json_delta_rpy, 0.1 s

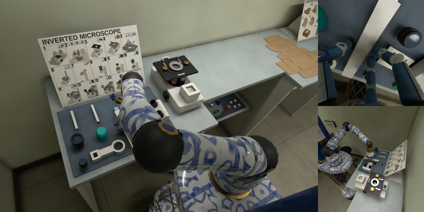R 427 232 40, 0 1 -100, 5 -100 -1, 31, tips 0 -50 147, 9 5 147, -8 5 147. Base. Camera 11 409 754, 50 -37 -78, -44 -89 14

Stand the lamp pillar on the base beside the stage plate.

{"arm": {"position": {"x": -0.2, "y": 0.0, "z": -4.4}}}
